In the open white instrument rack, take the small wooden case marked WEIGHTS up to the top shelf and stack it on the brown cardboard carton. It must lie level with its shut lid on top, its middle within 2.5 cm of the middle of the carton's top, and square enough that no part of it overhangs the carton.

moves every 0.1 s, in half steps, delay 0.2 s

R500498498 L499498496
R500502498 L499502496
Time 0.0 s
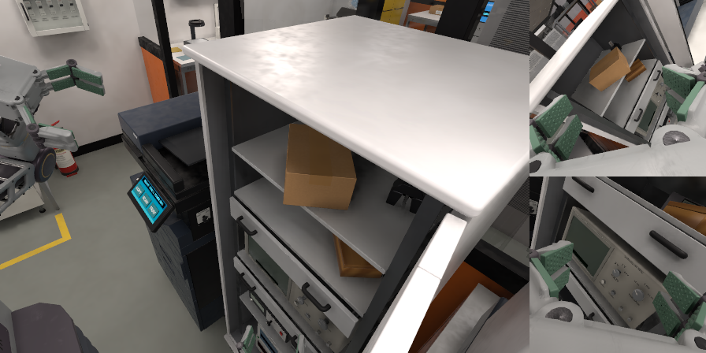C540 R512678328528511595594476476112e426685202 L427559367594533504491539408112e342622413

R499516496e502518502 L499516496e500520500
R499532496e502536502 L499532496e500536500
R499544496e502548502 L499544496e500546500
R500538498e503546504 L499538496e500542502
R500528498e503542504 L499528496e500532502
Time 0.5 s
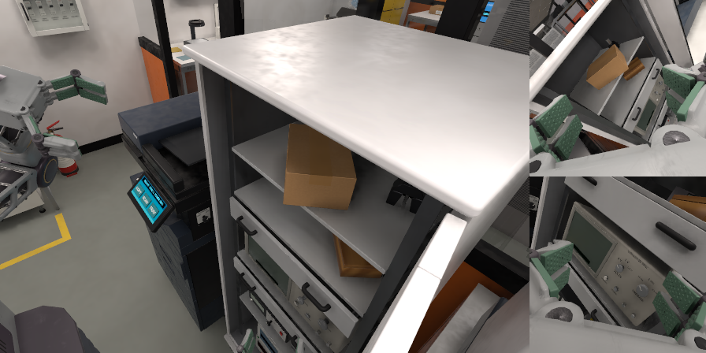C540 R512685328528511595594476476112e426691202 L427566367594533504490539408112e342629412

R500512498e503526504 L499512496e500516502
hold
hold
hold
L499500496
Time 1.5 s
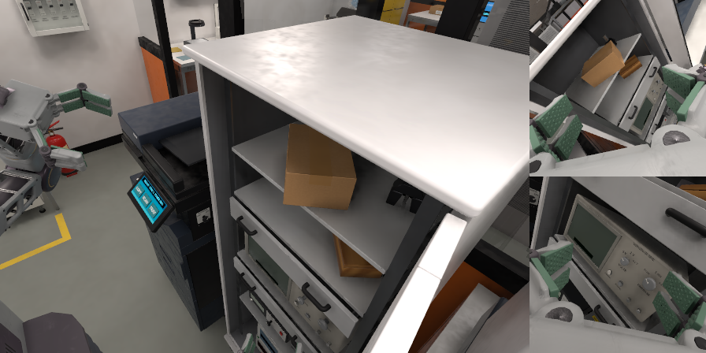C540 R512689328528511595594476476112e426696202 L428567366594535503490535407112e342627414

L525478471491496508500e548448507
L525478471492496510500e546446505
L525478469492494510500
L533484461492490510500
L542492453494486511500
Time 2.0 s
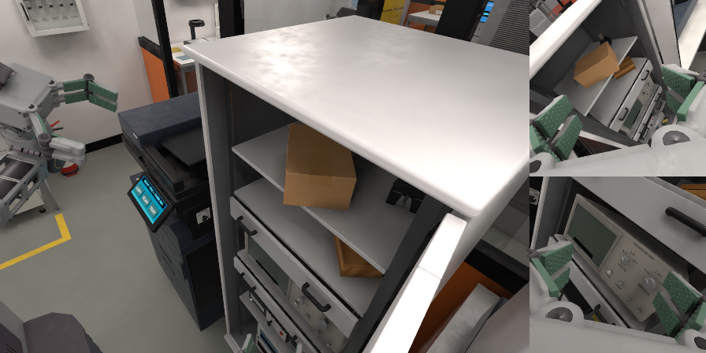C540 R512689328528511595594476476112e426697202 L435562359590544503490526404112e355612416

L547496448494482511500
L558506440496476509500
L569518434498470509500
L575528433501466504500
L573536437502464500500
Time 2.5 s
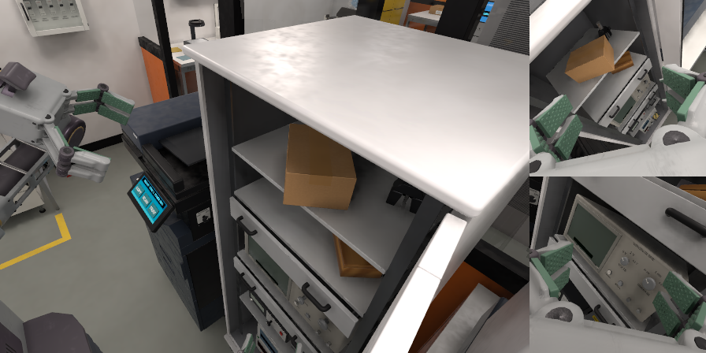C540 R512689328528511595594476476112e426697202 L449563346583553518508520402112e376592411

L573546445503466493500
L574552453504466489500
L574558461505470485500
L575564467505474483500
L574568473504476481500e547480458
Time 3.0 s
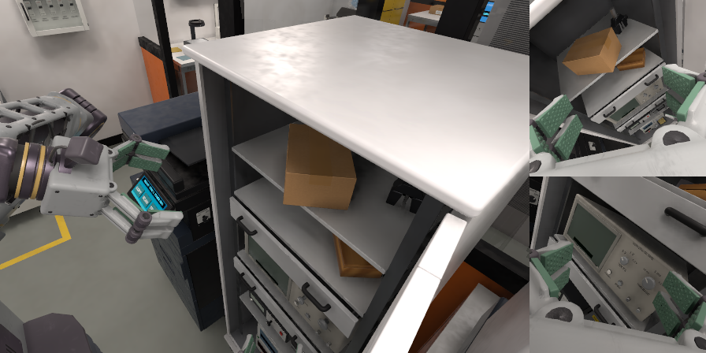C540 R513689327528511595594476476112e426697202 L468574333576549543537521410112e394581400

L574570482504480479500e524456457
L573568488504484479500e512446457
L573570496502488479500e513448451
L572570502502492479500e514450446
L573570508502494481500e525468448
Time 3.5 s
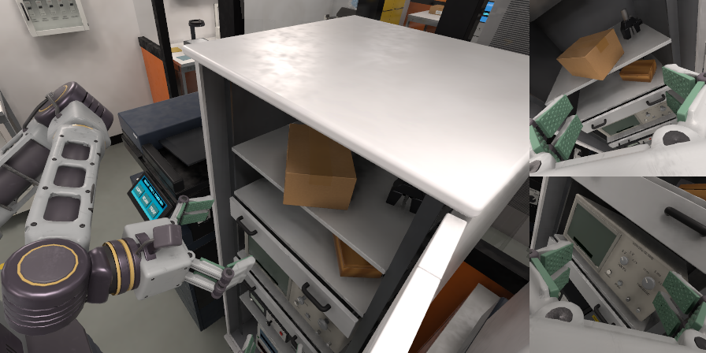C540 R513689327528511595594476476112e426697202 L491595328573532561559515421112e407569383

L574572514501496482500e537504462
L573572520501496484500
L572570525501498485500
L573566529503500485500e537522470
L574564535504502487500e534518467
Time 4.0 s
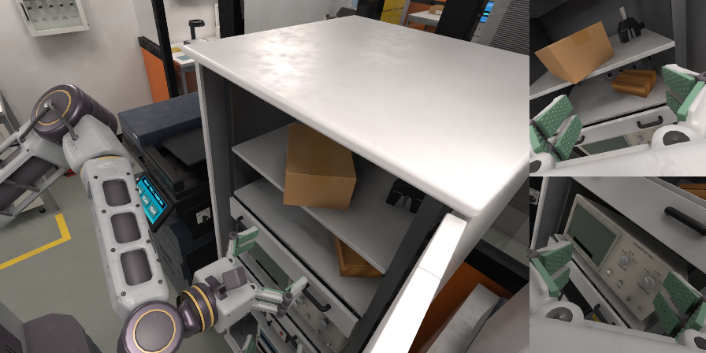C540 R513689327528511595594476476112e426696202 L510612331573520566566508425112e414567373

L572558537504502487500e535534479
L571556541502502489500e533548490
L568548544504504491500
L552536539503504493500
L534522526501502496500
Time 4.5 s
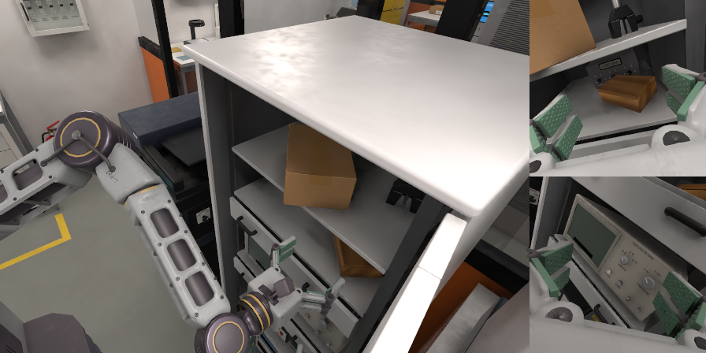C540 R513689327528511595594476476112e426696202 L533630343574507567567503426112e426578366

L515510513
hold
L496500499
hold
hold
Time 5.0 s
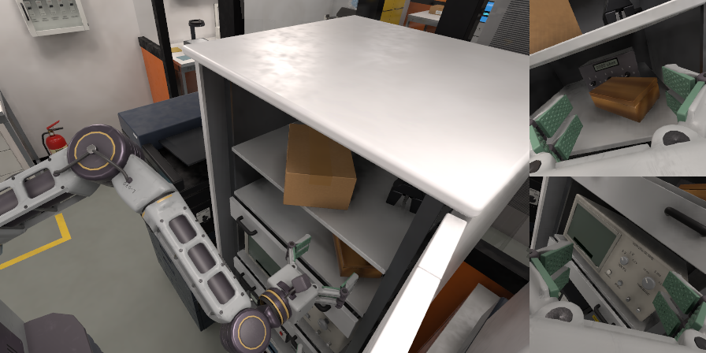C540 R513689327528511595594476476112e426696202 L538633346575505566566502425112e427581366

hold
L496496501
L494496501
hold
L494496501
hold
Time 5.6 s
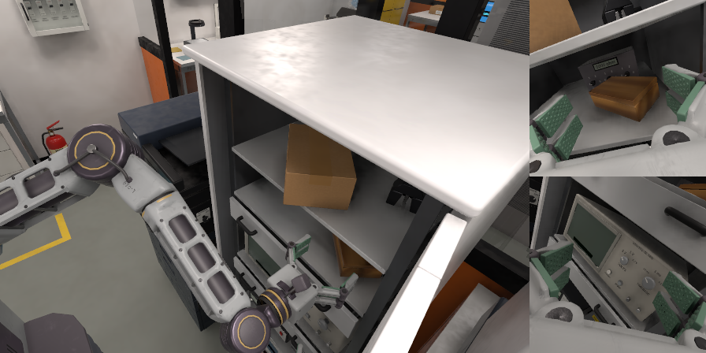C540 R513689327528511595594476476112e426696202 L538633346575505566566502425112e427581366

hold
L514498511502500502500
L531500525505500503500
L543502532507498505500
L547502532507498505500e517518480
L546500528507498505500
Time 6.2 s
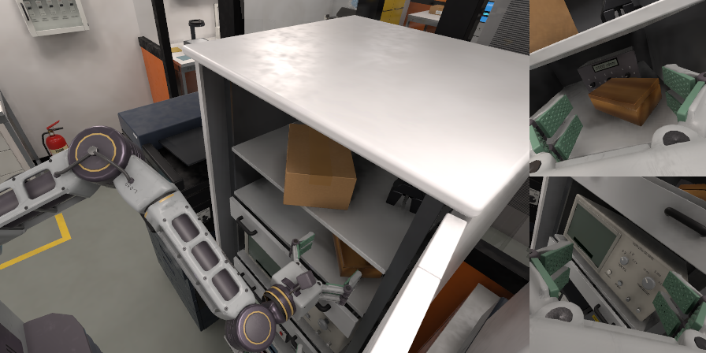C540 R513689327528511595594476476112e426696202 L543633350574505567566505425112e429584365

L543500522507500505500
L538502517507500505500
L535500512507500505500
L530500506507498505500
L527500503507498503500
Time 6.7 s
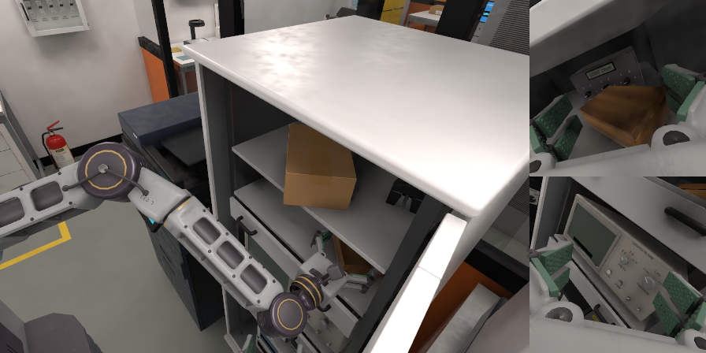C540 R513689327528511595594476476112e426696202 L554635356573504568567512427112e432588360

L523500502505498503500
L520500500505498503500
L519498502505498503500
L517498505503498506500
L514498511503496506500
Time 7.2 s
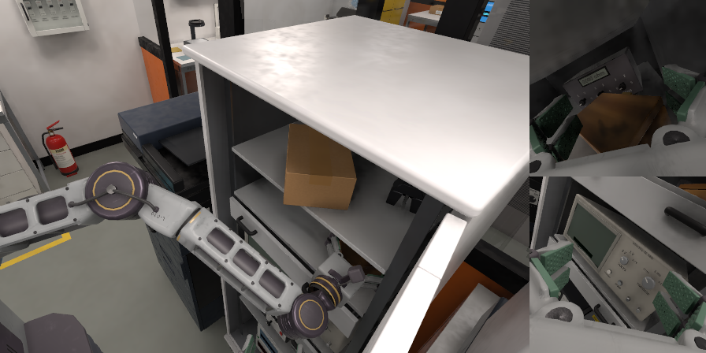C540 R513689327528511595594476476112e426696202 L563636357571503570569519430112e436594354

L513498514503498504500
hold
L497496505500500502500
hold
hold
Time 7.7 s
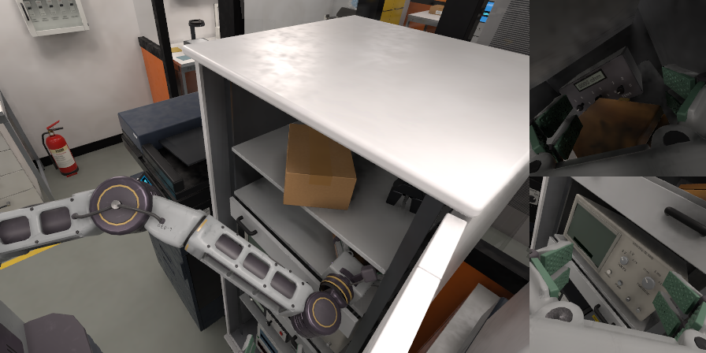C540 R513689327528511595594476476112e426696202 L567636360570504572569523432112e438598351

L489496504498498500500
L479496508498496500500
L473496509498494500500
L469496510500494500500
L465496509500494500500
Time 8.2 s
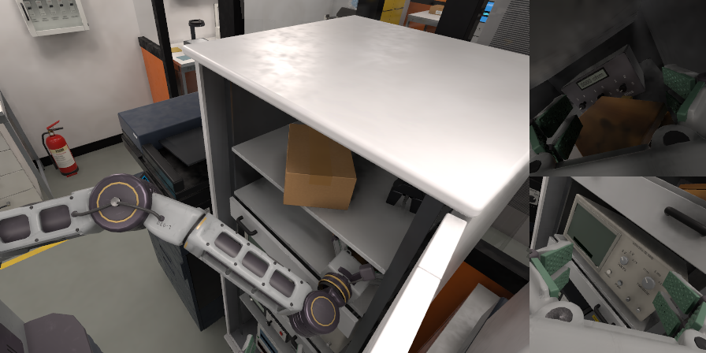C540 R513689327528511595594476476112e426696202 L565636361568504573570524433112e437596353

L461496510500492500500
L457498510500492498500
L453498511500492498500e492482512
L452496513500492500500
L454496513500492500500
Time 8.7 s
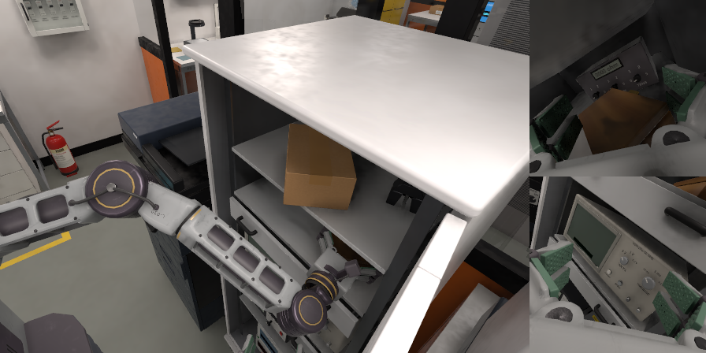C540 R513689327528511596594476476112e426696202 L556636363564504577574523437112e435591357

L454498513500492500500
L456498515500490500500
L458496514500490500500
L463496511
L477496507500496500500
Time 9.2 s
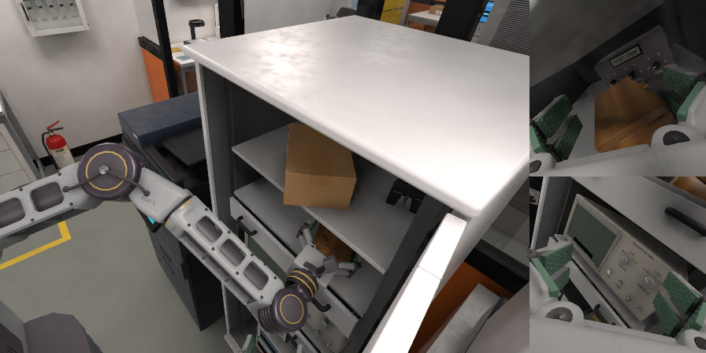C540 R513689327528511595594476476112e426696202 L544636366558504581579523443112e431587362

hold
hold
hold
hold
hold
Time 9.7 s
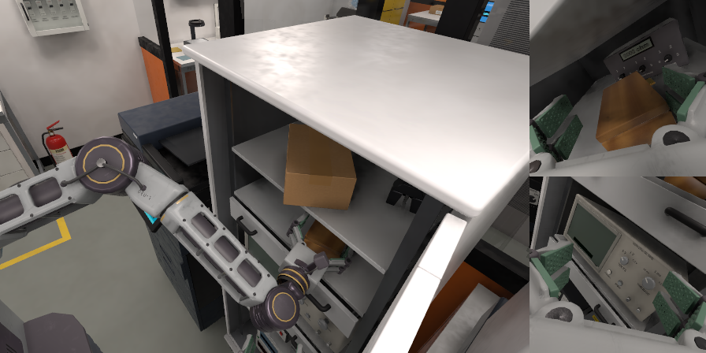C540 R513689327528511595594476476112e426696202 L541636368556504583580523445112e430586363

L494496499
hold
hold
hold
L500500502496500499500
L503506504491498498500
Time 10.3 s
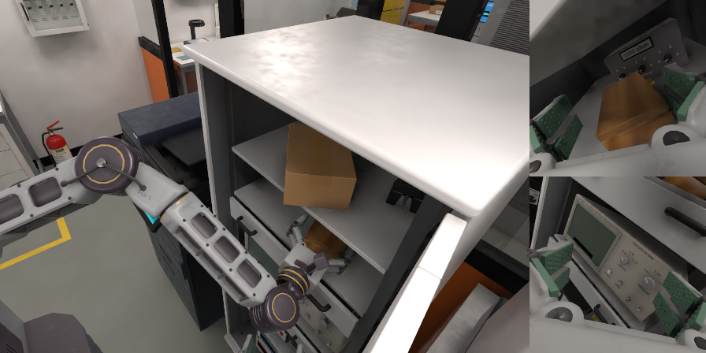C540 R513689327528511595594476476112e426696202 L540636367556504583580523445112e430586363

L503508506489498496500
L503510506489498494500
L502510508489496494500
L501510506489498496500
L502508508489498496500
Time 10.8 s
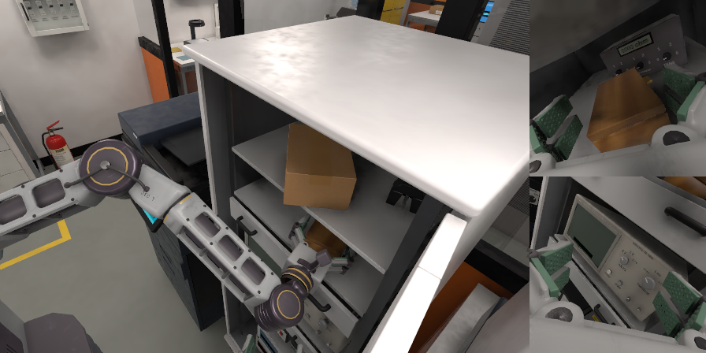C540 R513689327528511595594476476112e426696202 L542639369555509583582516445112e431588364

L498510509489498496500
L498512509489498496500
L498510509489496498500
L500508510489496498500
L500510508489496496500
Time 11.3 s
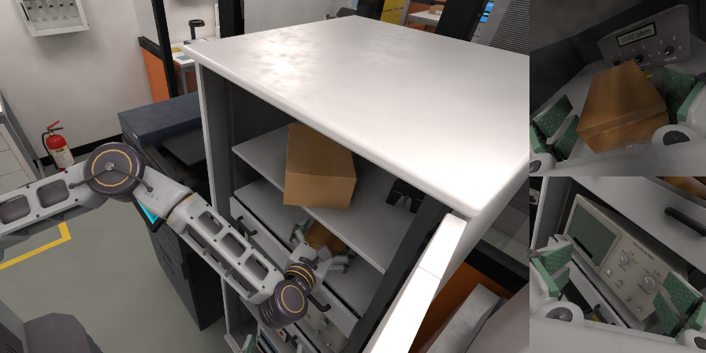C540 R513689327528511595594476476112e426696202 L543643371552517584584507446112e431592366

L498510509489498496500
L497508507491498496500
L497502505
hold
L498496500
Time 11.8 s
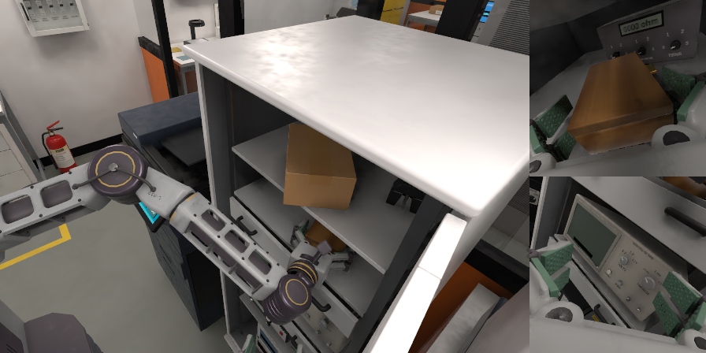C540 R513689327528511595594476476112e426696202 L543646373551522583585500448112e431594367

hold
L496496501498500500460
L496496501498500500460
L496496501500500500460
L496498499500500500460
L496498499500500500490
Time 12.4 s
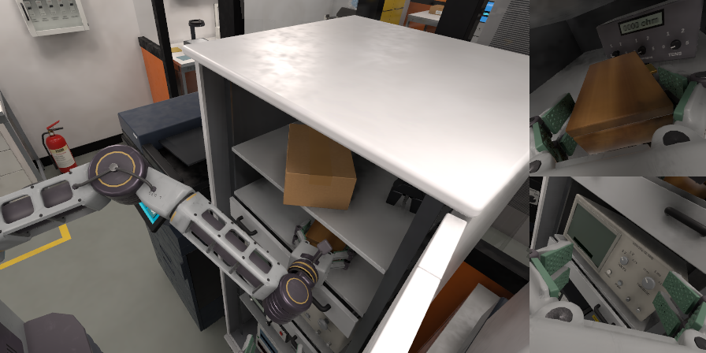C540 R513689327528511595594476476112e426696202 L544646373551523583585500448094e431594367

L496498499500500500490
L496496499502500500490
L496494499504500497500
L495488497507500497500
L495486495509500494500
L493484495509500494500
L488484492509500494500
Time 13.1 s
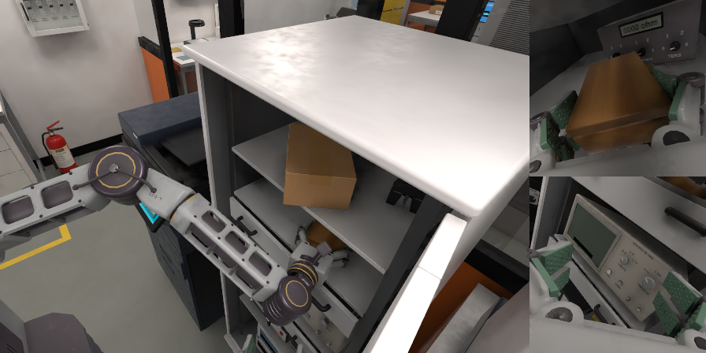C540 R513689327528511595594476476112e426696202 L544645372551519584585500448095e431594366

L488484488509500494500
L490488492
hold
L496494501502500498500
hold
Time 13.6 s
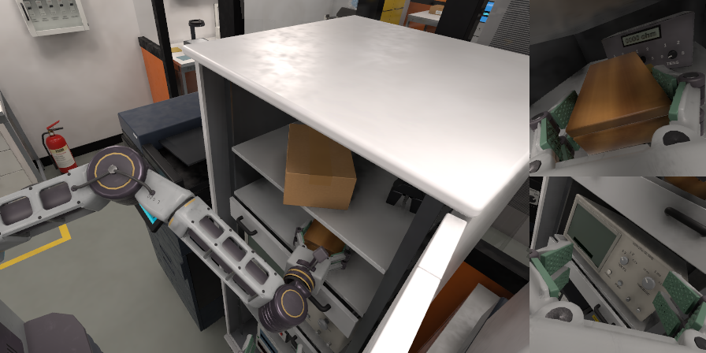C540 R513689327528511595594476476112e426696202 L542643370552513585585500448095e432593365

hold
L480494481500498500500
L462494463500496500500
L444494442502496500500
L429492428502496500500e502484487
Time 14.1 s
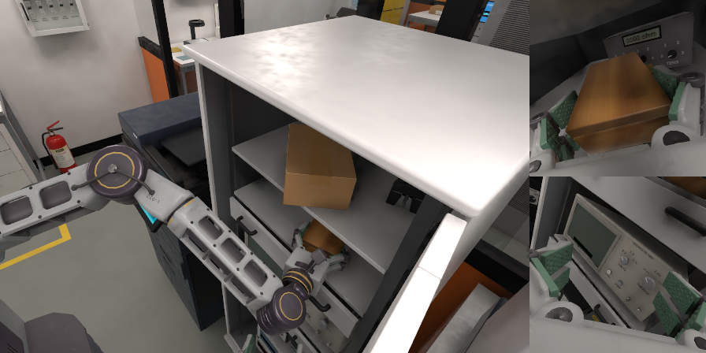C540 R513689328528511595594476476112e426696202 L540643368551513585586500448095e431592365

L424490421502500498500e498476488
L426486423504506497500e496474491
L432478432504510497500e492454481
L440468442504510497500e488446480
L445452449502510500500e482450491
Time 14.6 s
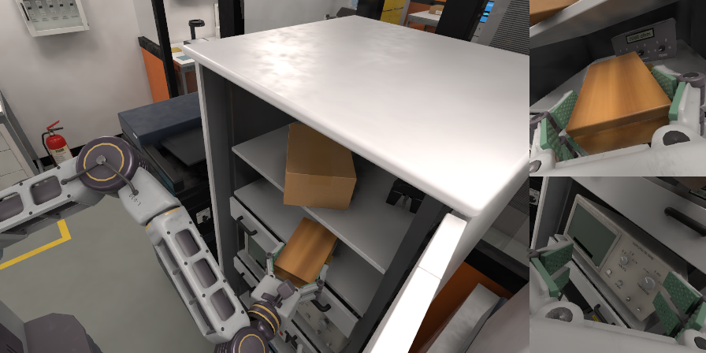C540 R513689327528511596594476476112e426696202 L521640347554510583584500445095e430583363

L450438453500510500500e476454503
L454418460500510500500e467448510
L455406466502510500500e462446513
L456394474502508498500e456444513
L458390482502504498500e454446513
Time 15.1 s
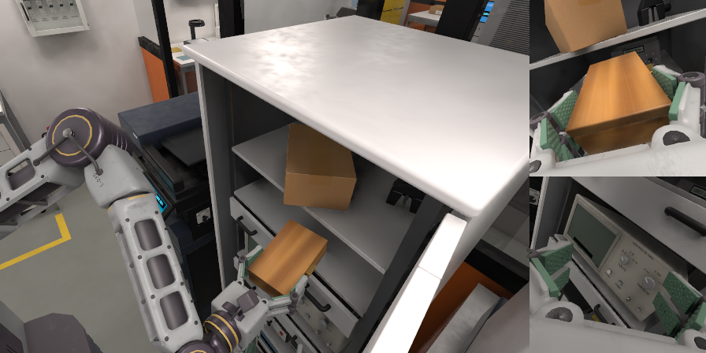C540 R513689327528511596594476476112e426696202 L508623335563510577578500437095e422569364

L459386490504500497500e453450511
L463388497505496495500e454450505
L473402505503492495500e454444484
L486416513504490497500e455438466
L499430518504488497500e463446458
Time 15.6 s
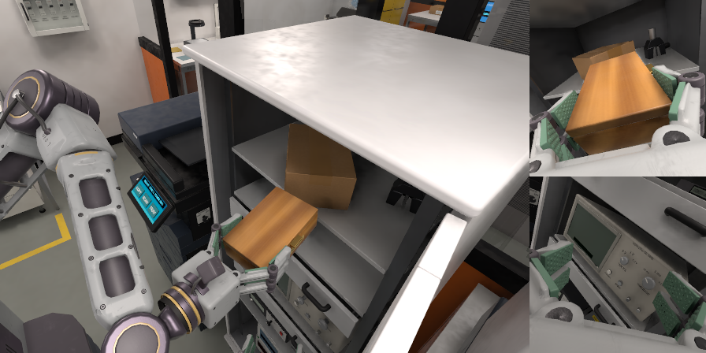C540 R513689327528511595594476476112e426696202 L499596333563508578578500437095e409555365

L509446527503484495500e477460456
L526456540503480495500e496476456
L540460551504478497500e514496467
L550466570502472500500e530516478
L555474585500470500500e542528484
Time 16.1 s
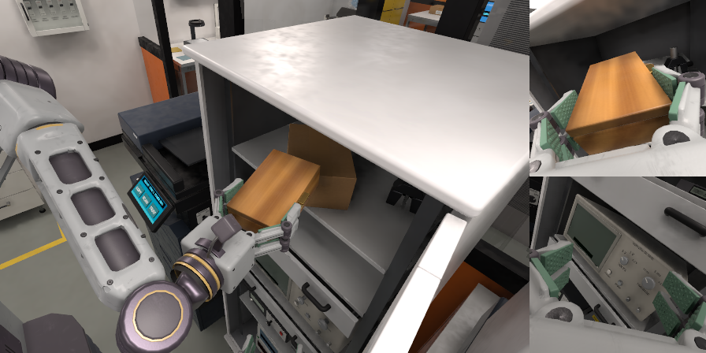C540 R513689327528511595594476476112e426696202 L505582342549505587587500451095e405546354

L550482592500470498500
L542486590500472498500
L530492572500478500500
L517494548500486500500
L506496521
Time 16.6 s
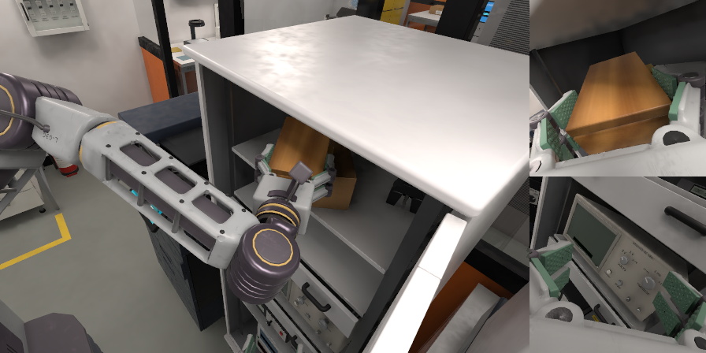C540 R513689328528511595594476476112e426696202 L518579363525506597597500475095e414552351

hold
hold
hold
L509496517500494500500
L523494534500490500500
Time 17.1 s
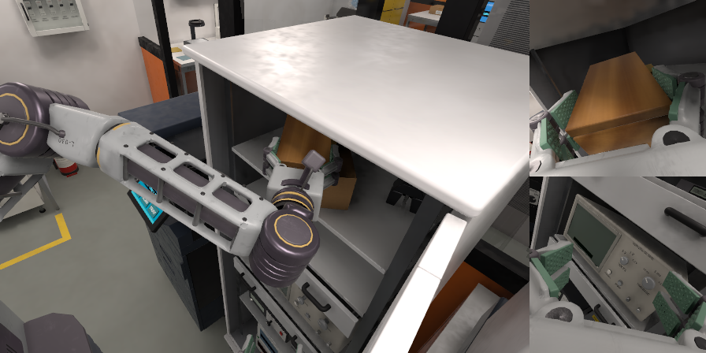C540 R513689327528511595594476476112e426696202 L520579367521506597598500479095e417555351

L533496543500490500500
L533496543502490500500
L525496536502492500500
L518494529502494500500
L510496520498496498500
